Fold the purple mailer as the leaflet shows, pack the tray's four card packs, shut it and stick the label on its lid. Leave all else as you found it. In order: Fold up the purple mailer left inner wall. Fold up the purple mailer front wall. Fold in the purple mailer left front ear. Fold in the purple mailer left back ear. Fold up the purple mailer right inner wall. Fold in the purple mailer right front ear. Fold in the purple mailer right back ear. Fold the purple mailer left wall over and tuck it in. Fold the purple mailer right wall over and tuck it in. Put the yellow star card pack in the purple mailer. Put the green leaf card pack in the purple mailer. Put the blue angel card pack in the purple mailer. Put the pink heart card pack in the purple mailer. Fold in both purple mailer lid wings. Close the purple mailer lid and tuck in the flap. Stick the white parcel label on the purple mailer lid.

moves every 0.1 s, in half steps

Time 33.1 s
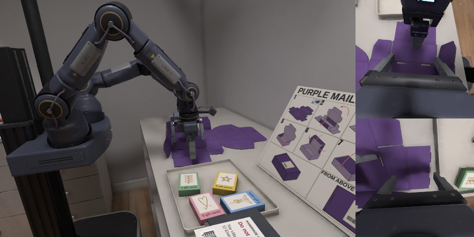C516 R509583437500600506505506400100e459467414 L508582459503582443400500495109e460501547

R500548496 L500556494
R500528502 L498524500
R496518504 L496514502
R496514504 L498516502
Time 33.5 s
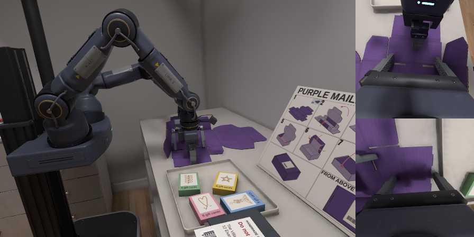C516 R509591437500600505505505400100e463471415 L508590458503582442400500495109e461507546

R498508508e508510500 L498518500
R498508514e506510502
R498506520e506508504 L498518496
R496506526e506508504
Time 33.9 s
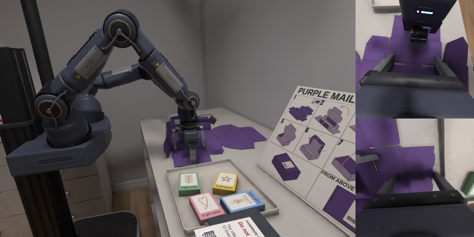C516 R509592438500600503505503400101e464472416 L508590458503582442400500495109e461507546

L498518494
R498502514
R498492514
R498480516
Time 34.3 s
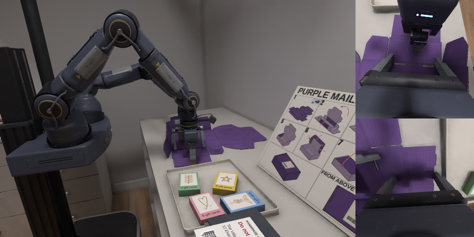C516 R509591439500600503505503400102e464472417 L508590458503582442400500495109e461507545

R498470518
R496466520
R496460526
R496464526
